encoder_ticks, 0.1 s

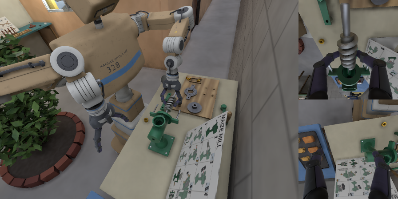R joints 134 48 -114 121 -84 29 69, 329 -320 298, 0 0 -100, 0 100 0, 126, tips 0 -74 146, 0 74 147. L joints 99 7 -103 94 -61 5 9, 383 12 167, 5 -28 -96, 98 18 0, 38, tips 0 27 145, 0 -27 146. Torso joints 511. Base. Camera 656 -426 754, -49 50 -72, 81 58 -14
3575,2589,752,3425,1095,2373,2834,126,0,-74,146,0,74,147,3178,2128,879,3118,1348,2106,2150,38,0,27,145,0,-27,146,511,0,0,2048

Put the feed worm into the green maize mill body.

3575,2588,753,3426,1096,2374,2835,126,0,-74,146,0,74,147,3177,2062,883,3044,1346,2120,2148,23,0,-12,125,0,27,111,511,0,0,2048
